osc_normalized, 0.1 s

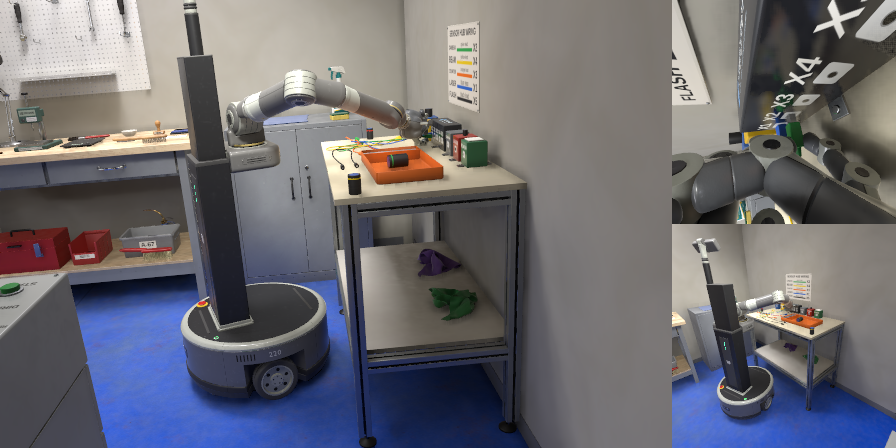R 757 -136 920, 80 48 -37, -31 -20 -93, 7, tips 0 1 164, 30 -52 60, 0 31 182, -30 -53 59. Base. Camera -406 -2128 1274, 33 89 -30, 93 -37 -8

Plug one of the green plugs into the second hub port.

[0.001, -0.003, -0.004, 0.044, -0.016, 0.000, 1.00, 0.000, 0.000, 0.000, 0.000, 0.000, 0.000, 0.000, 0.000, 0.000, 0.000, 0.000, 0.000, 0.000, 0.000, 0.000]
